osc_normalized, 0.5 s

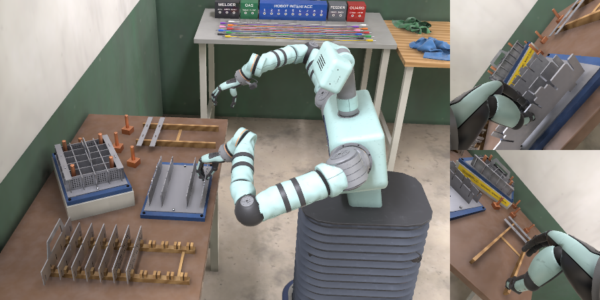R 496 -321 167, 14 0 -99, 99 0 14, 52, tips 13 7 105, 18 72 105, 3 72 105. L 532 40 67, 20 4 -98, -98 6 -20, 0, tips 13 -34 104, 17 -45 104, 3 -44 106. Base. Camera 353 1553 1105, 6 -85 -52, -100 -8 0

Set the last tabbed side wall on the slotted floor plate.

[0.000, 0.000, 0.000, 0.000, 0.000, 0.000, -0.30, 0.000, 0.000, 0.000, 0.000, 0.000, 0.000, 0.000, 0.000, 0.000, 0.045, 0.000, -0.005, -0.004, 0.175, 0.000, 1.00, 0.000, 0.000, 0.000, 0.000, 0.000, 0.000, 0.000, 0.000, 0.000, 0.000, 0.000, 0.000]
